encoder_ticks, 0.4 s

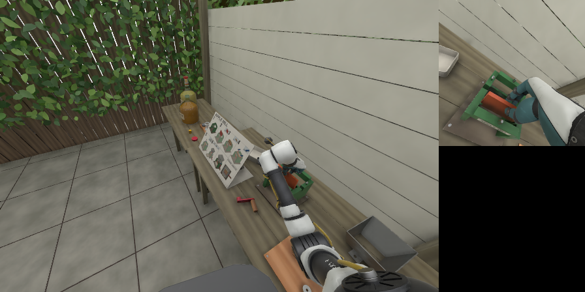R joints 18 23 98 -15 -103 68, 445 -460 951, 1 -2 -100, 21 -98 2, 4, tips 15 37 125, 25 55 126, 6 56 125, -10 43 56, -22 42 50. Torso joints 399. Base. Head -15 40. Camera 80 -27 1511, 74 -20 -65, -26 -97 0
2248,2310,3168,1879,871,2824,4,15,37,125,25,55,126,6,56,125,-10,43,56,-22,42,50,399,0,0,2048,1879,2498

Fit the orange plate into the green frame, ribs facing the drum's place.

2224,2314,3155,1901,904,2851,0,18,62,115,21,41,121,5,44,118,-10,43,56,-21,41,51,399,0,0,2048,1879,2498
